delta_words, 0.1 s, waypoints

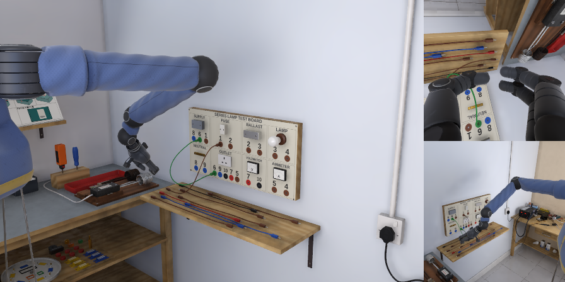R -294 593 1911, 21 73 65, -74 -32 60, 18, tips 0 -20 159, 15 19 160, -15 20 160. Base. Camera 1577, 0 24 97, 100 1 0

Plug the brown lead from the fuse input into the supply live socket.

R left 19 down 15 away 11 tipnear 1 ccw 3 open 1t500499500i500500500m500500500 B500500500
